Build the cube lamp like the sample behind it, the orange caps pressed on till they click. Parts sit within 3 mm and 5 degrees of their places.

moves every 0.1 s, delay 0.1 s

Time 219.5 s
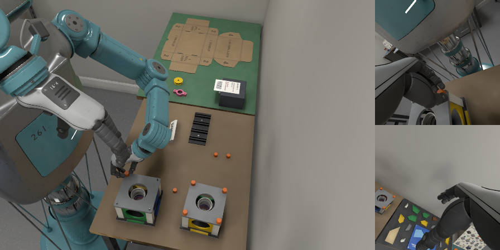C550 R464601325500600500592500462096t515488623i521606624m504606625e410594282 L455717383498600500598502522011t515468625i521443626m504441626e474674454

L500491500t500505500i500492500m500494500
L500490500t500503500m500496500
L500493500t500501500i500495500
hold
Lt500499500
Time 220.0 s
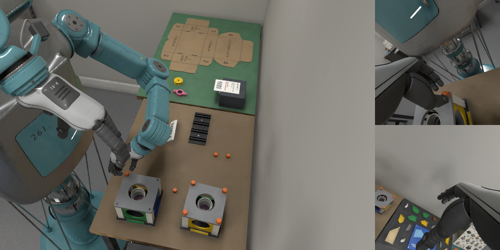C550 R464601325500600500592500462096t515488623i521606624m504606625e410594282 L455714383498600500597502522021t515472625i521436626m504436626e475673454

hold
Lt500496500i500504500m500504500
L500501500500500499500t500494500i500506500m500506500
L500501499500500498500i500506500m500506500
L500501499t500495500i500507500m500507500
L500501499t500495500i500507500m500506500
L500502500t500495499i500507499m500507499
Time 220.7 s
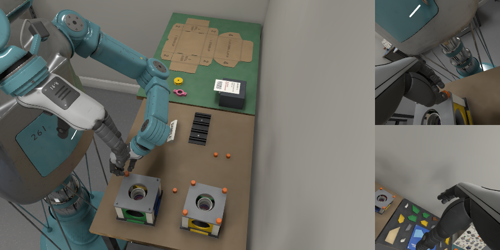C550 R464601325500600500592500462096t515488623i521606624m504606625e410594282 L456714383499600500598500522008t515465625i522442626m504443626e475673454

L500504500t500495500
L500509500t500495500
L500513500
L501517501t501493497i499505498m500502500
L501520502
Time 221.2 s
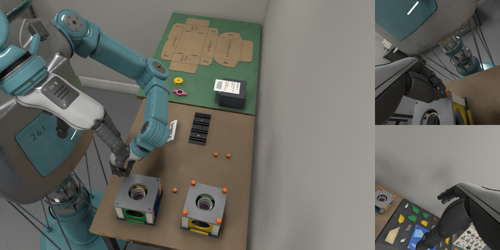C550 R463601325500600500592500462096t515488623i521606624m504606625e410594282 L455716382499600499598501522000t515460625i522448625m504451624e474674454

L501521502
Li499505499
Lt501491497i499505498
hold
L501517502t501490497i500506498
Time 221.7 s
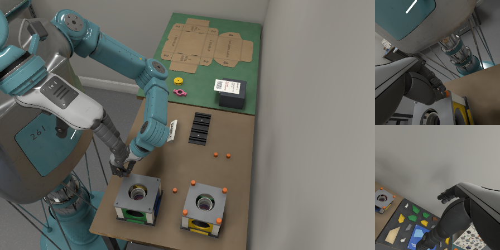C550 R463601325500600500592500462096t515488623i521606624m504606625e410594282 L455716382500600499598500522000t515461624i521450625m504453622e474674454

L501506502t500496499i500499500m500494503
L501494502t500509500i500486501m499486503
L501485502501499501500t500518500i500480500m499481502
L504477501500497500500t500518501i500482500m500480501e508489502
L516470500500492500500e511483504
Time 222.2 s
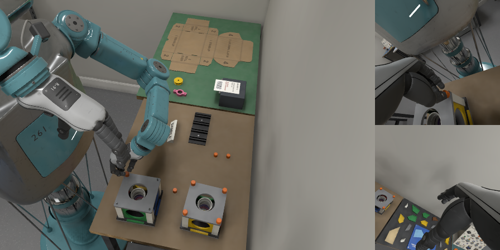C550 R464601325500600500592500462096t515488623i521606624m504606625e411594282 L456713383500600500597500522013t515467624i521438626m503440625e475673454

L532464500500487500500
L547467501500483500500
L555473501500480500500
L555477501500478500500
L550481501500478500500
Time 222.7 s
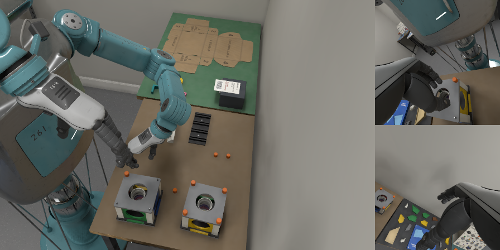C550 R464601325500600500592500462096t515488623i521606624m504606625e410594282 L474697382500600500589500546036t515479625i521428626m504428625e481663457

L539495501500481500500
L528513501500484500500
L518536501500481499500
L511552500500477499500
L506562500500477499500
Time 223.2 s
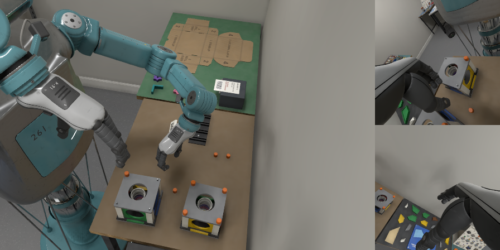C550 R464601325500600500592500462096t515488623i521606624m504606625e410594282 L494699382499600500566500575036t515479625i521428626m504428625e481662459

L504564500500478499500
L502562500500481499500
L500555500499485499500
L499541500499491499500
L499526500500495500500
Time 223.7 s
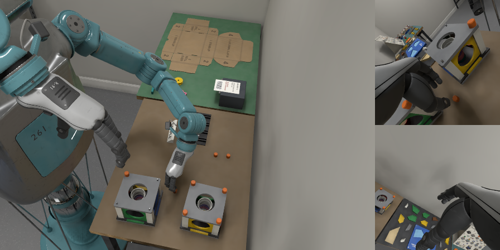C550 R464601325500600500592500462096t515488623i521606624m504606625e410594282 L496731382500600500534500594036t515479625i521428626m504428625e471675464

L500512499
hold
L500501500
hold
Lt500495500i500503500m500503500
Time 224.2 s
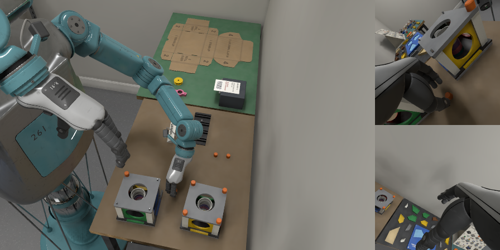C550 R464601325500600500592500462096t515488623i521606624m504606625e410594282 L496738382500600500530500595036t515479625i521428626m504428625e469678463

L500507500500500499500t500493500i500505500m500505500e501499501
L499513501t500493500i500505500m500505500
L499515501t500494500i500506500m500505500
L499514500t500495500i500506500m500505500
L500510500t500496500i500506500m500505500
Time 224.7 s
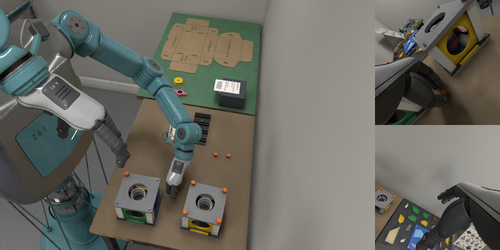C550 R464601325500600500592500462096t515488623i521606624m504606625e410594282 L496743382500600500530500595021t515470625i521435626m504434625e469678463

L500505500t500495500i500506500m500505500
L500502499t500495500i500506500m500505500
Lt500495500i500506500m500505500
Lt500499500i500503500m500501500
Lt500495498i500503499m500501499
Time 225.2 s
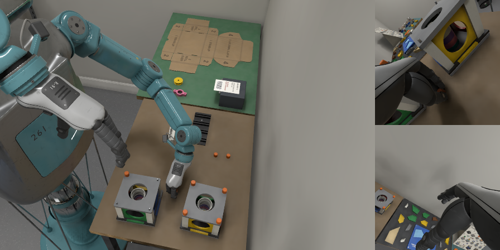C550 R464601325500600500592500462096t515488623i521606624m504606625e410594282 L496745382501600500530500595009t515466625i521443626m504440626e468679461

Lt500490496i499505497m500502498
Lt501488496i499506497m500503498
hold
Li500506498m501505498
L500498500
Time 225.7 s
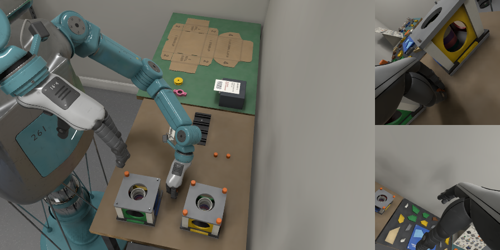C550 R464601325500600500592500462096t515488623i521606624m504606625e411594282 L496745382501600500530500595007t515464624i521443625m504440625e468679461

L500491500
L500480500
L499463499
L497448498
L493440496
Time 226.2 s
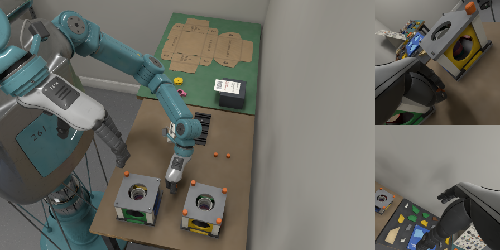C550 R464601325500600500592500462096t515488623i521606624m504606625e410594282 L495733382501600500530500595007t515464624i521444625m504440625e470677464

L489439493
L481443488
L472450482
L461469476
L453488470
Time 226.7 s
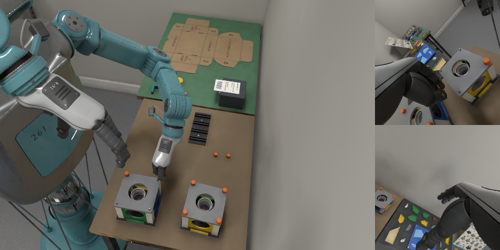C550 R464601325500600500592500462096t515488623i521606624m504606625e410594282 L485704376501600500530500596007t515464624i521444625m504440625e476669466

L449505467
L449516468
L452520470
L457521473
L469518481
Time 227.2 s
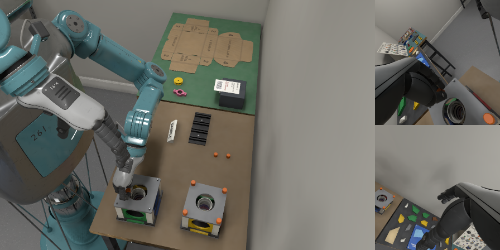C550 R464601325500600500592500462096t515488623i521606624m504606625e411594282 L458709360501600500530499595007t515464624i521444625m504440625e472677453

L482513489
L493507495
L498503499
hold
hold
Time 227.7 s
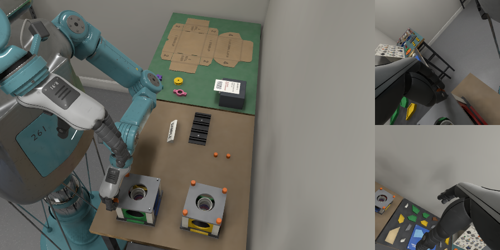C550 R464601325500600500592500462096t515488623i521606624m504606625e411594282 L451714356500600500530500595007t515464624i521444625m504440625e468681447

L501503502499500501500
L500506503
L500506502
L500505500
L500504500
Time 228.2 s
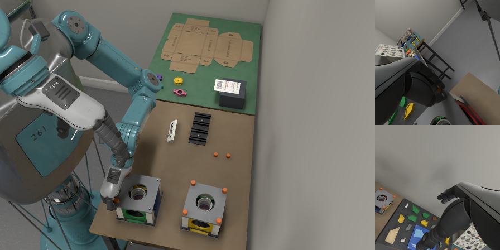C550 R464601325500600500592500462096t515488623i521606624m504606625e410594282 L451716357500600499530501595007t515464624i521444625m504440625e467682449

L500504500
L500503500
hold
hold
hold
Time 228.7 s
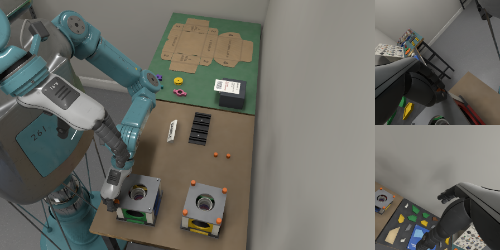C550 R464601325500600500592500462096t515488623i521606624m504606625e410594282 L451717357500600499530501595007t515464624i521444625m504440625e467682449

L500501500t501495499i500503499m500502499
Lt500499500i500501500m500501500
L500501500t500501500i500499500m500499500
L500500500t500501500i500498500m500498500
L500497500t500502500i500498500m500497500
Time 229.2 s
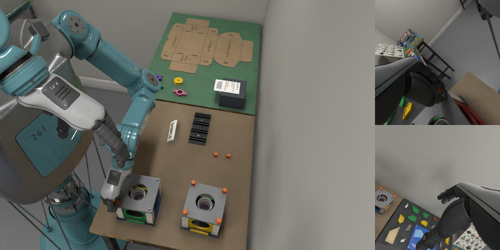C550 R464601325500600500592500462096t515488623i521606624m504606625e410594282 L451718357500600499530501595010t515466625i522442625m504439625e467683449

L500494500t500503500i500497500m500497500
L500491500t500504500i500496500m500497500
L500490500i500495500m500499500
L500494500
L500498500t500501500
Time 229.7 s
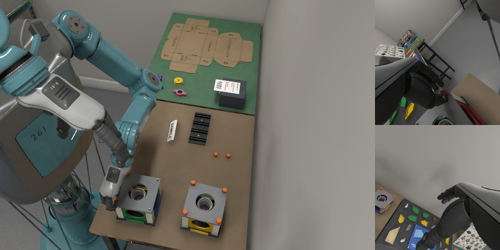C550 R464601325500600500592500462096t515488623i521606624m504606625e410594282 L451714357500600499530501595019t515470625i522437625m504435625e468682449

Li499499500
hold
Lt500496500i500503500m500503500
L500500498t500494500i500505500m500505500
L501500497i500505500m500505500
L501501498501500500500t500495500i500505500m500505500
Lt500495500i500505500m500505500
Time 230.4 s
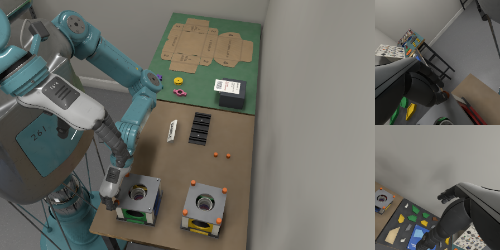C550 R464601325500600500592500462096t515488623i521606624m504606625e410594282 L451714356500600499530501595011t515465625i521440625m504440625e468681448

L500502500t500495500i500506500m500505500
L500504500t500495500i500506500m500505500
L500509500
L500513500t501491497i499506498m500503499
L500516501t501492497
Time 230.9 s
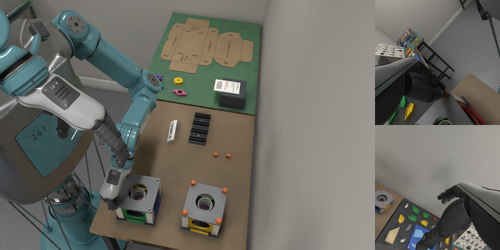C550 R464601325500600500592500462096t515488623i521606624m504606625e410594282 L451715356500600500530501595000t515460625i521447626m504447626e468682448

L500520501t501491497
Lt501490497i500504498
L500519501t501489497i500505498m500503499
Lt502488496m500503498
Lt502487496i500506498m500504498
L500517501
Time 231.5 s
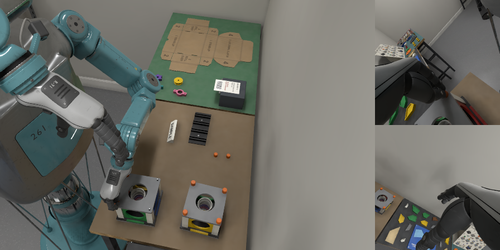C550 R463601326500600500592500462096t515488623i521606624m504606625e411594282 L451716356500600499530501595000t514459624i521449625m504446626e467682448

L500506501t501495498i500499499m501499499
L501494501t501509500i500486501m500490500
L504488503500499501500t501519501i500483501m500484501
L511486508499498500500t500520500i500482500m500484500
L525492519500495500500t500513500
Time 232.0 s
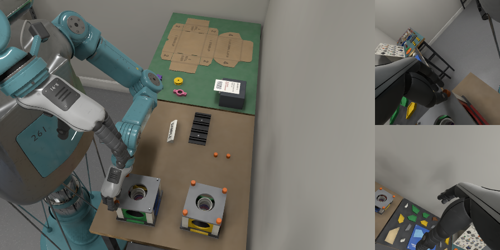C550 R464601325500600500592500462096t515488623i521606624m504606625e410594282 L452713357500600500529500596021t515470625i522435626m504434626e468681448

L539497527500492500500
L547502533500489500500t500502500
L549505535500487500500
L549507536500485500500
L550508536500483500500
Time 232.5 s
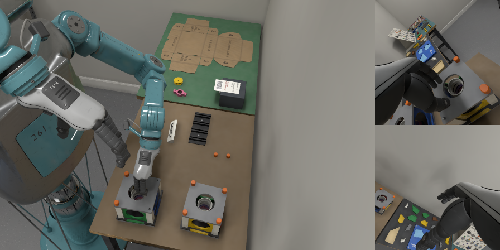C550 R464601325500600500592500462096t515488623i521606624m504606625e410594282 L475713372500600500511500599036t515479624i521427625m504427625e471676464

L550508536500482500500
L550509536500482500500
L549509536500482500500
L549509535501481499500
L549510535501481499500
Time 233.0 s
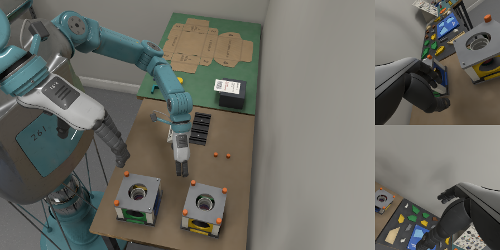C550 R464601325500600500592500462096t515488623i521606624m504606625e410594282 L503717390499600499477501597037t515479624i521427625m504427625e469671478

L549512535500481499500
L549513536500482500500
L549514535500483500500
L549516534500485499500
L546520533501486499500
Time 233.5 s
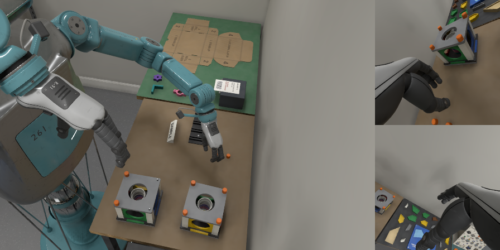C550 R464601325500600500592500462096t515488623i521606624m504606625e410594282 L530724408499600499446500584037t515479624i521427625m504427625e468669481

L542524530501488499500
L535526524500491499500
L522524515501494499500
L510518506501497499500
L503510501
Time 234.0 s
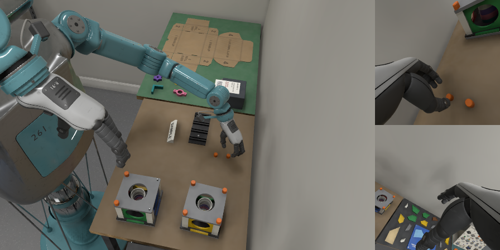C550 R464601325500600500592500462096t515488623i521606624m504606625e410594282 L548736420500600500433500574037t515479624i521427625m504427625e472671472

hold
L500500500500500500500
hold
L500501500t500497500i500501500m500503500
L500507500t500495500i500504500m500505500
L499514499t500495500
L499516499t500496500i500504500m500505500
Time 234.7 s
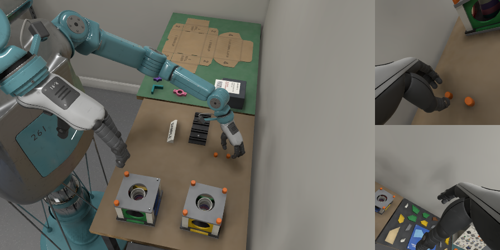C550 R464601325500600500592500462096t515488623i521606624m504606625e410594282 L549739421500600500432500574032t515477624i521429625m504430625e472672470

L500513500t500496500i500504500m500505500
L500509500t500496500m500505500
L500506500t500496500i500504500m500505500
Lt500496500i500504500m500505500
Lt500496500i500504500m500505500
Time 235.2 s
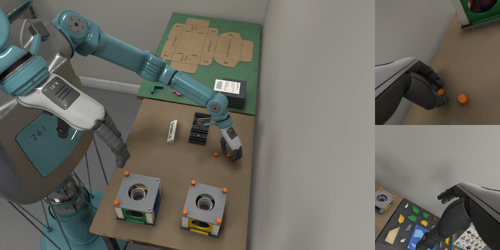C550 R464601325500600500592500462096t515488623i521606624m504606625e410594282 L548745421500600500432500574019t515470624i521435625m504438625e472674466

Lt500496500i500504500m500505500
Lt500496500i500504500m500505500
Lt500501500i500504500m500500499
Li500504500m500499499
Li500504500
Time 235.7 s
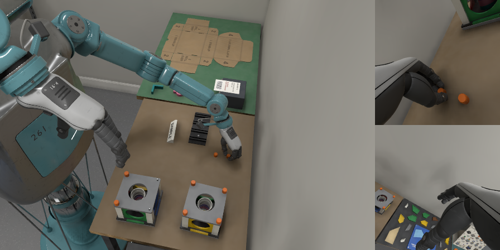C550 R464601325500600500592500462096t515488623i521606624m504606625e410594282 L548745421500600500432500574011t516467625i521441625m504443626e472674466

Lt500497499i499500500
L500499500t500493498i499501499m500502500
L499491499
L497481497i500503499e500493514
L489469489t500494499i500504499m500503499e497490522
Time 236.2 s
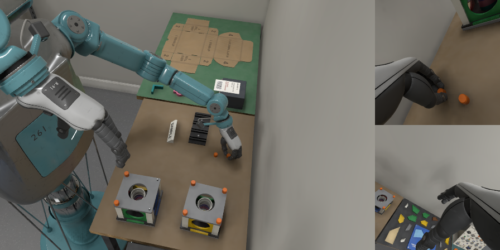C550 R464601325500600500592500462096t515488623i521606624m504606625e410594282 L548744420500600500432500574010t515466624i521442625m504442625e472673467

L479460479i500505499e495490525
L470461469t500493498i500505498
L464466462t500491497i500505498m501503498
L461471458t501490497i500505498m501504498
L460476457
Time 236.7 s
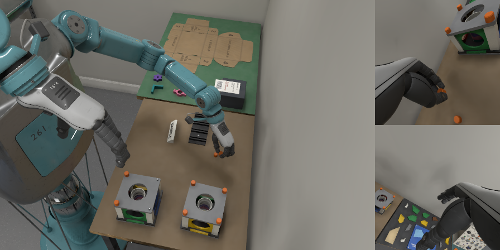C550 R464601325500600500592500462096t515488623i521606624m504606625e410594282 L536725408501600500432500574008t515466624i521443625m504442625e470670478

L459479455
L458481455
L458483455
L458484455
L458486454
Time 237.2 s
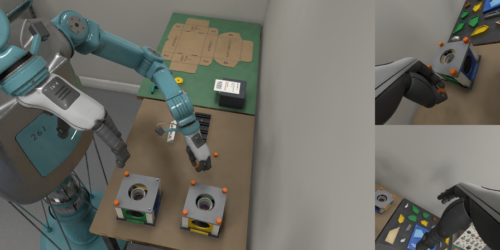C550 R464601325500600500592500462096t515488623i521606624m504606625e410594282 L512714386500600500432500574008t516465624i522443625m504442625e469674471

L457488454
L457490454
L457494455e498509457
L460501457
L465508462
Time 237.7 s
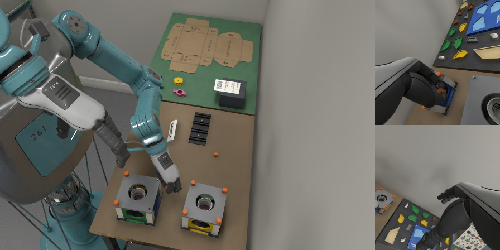C550 R464601325500600500592500462096t515488623i521606624m504606625e410594282 L488708362500600500432500574008t516465624i522443625m504442625e468681450

L476514475
L488516489t500493498
L496510497t500494499i499504499
L500504500i499503499m500503499
hold
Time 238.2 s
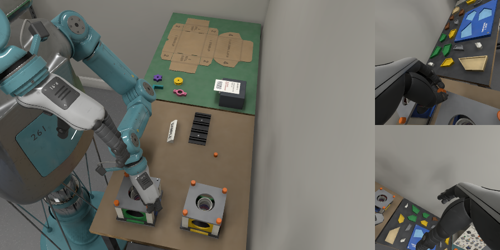C550 R464601325500600500592500462096t515488623i521606624m504606625e410594282 L477714351500600500432500574008t516466624i521443625m504442625e463685440

hold
L500502500500500499500
L500505500
L500506500
L500505500
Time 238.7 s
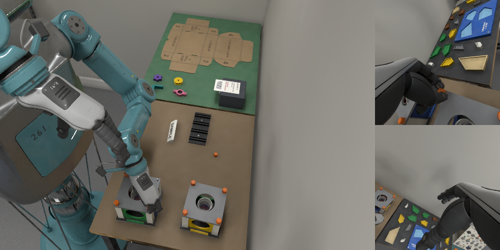C550 R464601325500600500592500462096t515488623i521606624m504606625e410594282 L477715351501600500432501574009t516466625i521442625m504442625e463685440

L500504500
L500505500
hold
hold
L500500500
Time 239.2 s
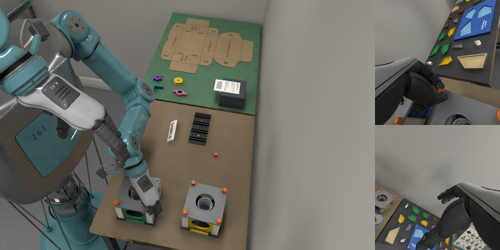C550 R464601325500600500592500462096t515488623i521606624m504606625e410594282 L477717351501600500432500574009t516466625i521442625m504442625e462686440

hold
Lt500495498i500503499
L500501500t500498500i500501500m500501500
L500502500t500501500i500499500m500499500
Lt500501500i500498500m500498500
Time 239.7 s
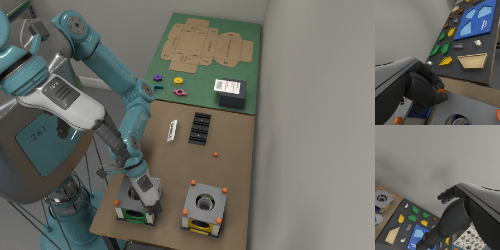C550 R464601325500600500592500462096t515488623i521606624m504606625e410594282 L477717351501600500432501574009t515467625i521442625m504442625e462686441

L500500500t500502500i500498500m500498500
L500497500t500502500i500497500m500497500
L500494500t500504500i500496500m500496500
L500491500t500503500m500496500
L500490500t500501500
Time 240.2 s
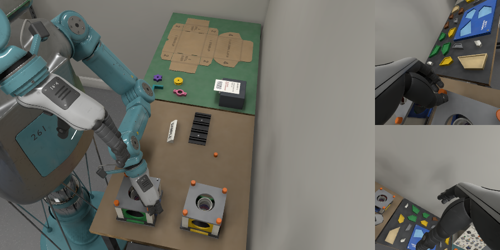C550 R464601325500600500592500462096t515488623i521606624m504606625e410594282 L477716351501600500432500574016t515470625i521439625m504438625e462686440

Li500499500
L500498500i500499500
hold
hold
Lt500493500i500504500m500505500
L501499499500500501500
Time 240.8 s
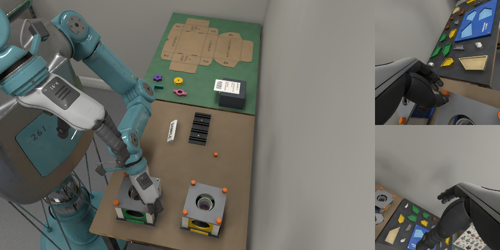C550 R464601325500600500592500462096t515488623i521606624m504606625e410594282 L477714351501600500432501574020t515471625i521436625m504436625e463685440

L501500499t500493500i500504500m500505500
L500501500t500494499i500505500m500506499
L499502500t500494499
L500504500t500495500i500505500m500505500
L500509500t500496500i500505500m500504500
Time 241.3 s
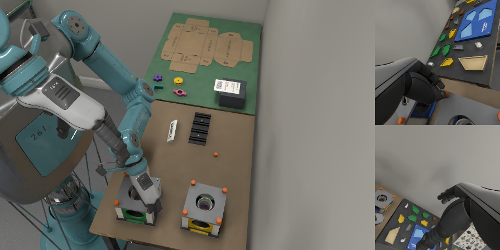C550 R464601325500600500592500462096t515488623i521606624m504606625e410594282 L477714351500600500432500574001t515460624i521443625m504445625e463685440

L500513500i500505500m500504500
L500516501t500493498i500503499m500502499
L500519501t501491497i500503498
Lt502490496
L501519501t502489496i500503498m501504498
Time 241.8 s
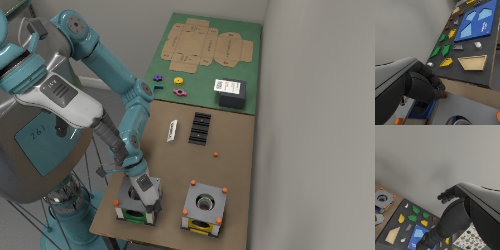C550 R463601326500600500592500462096t515488623i521606624m504606625e410594282 L477716351501600499433501574000t514459625i521448624m504445626e462686440

Lt502489496
Lt502487496i499503499
L501516501
L501505501t502495498i500498500m500500499e502499503
L502493502t501509500i500487501m500490500e506496501
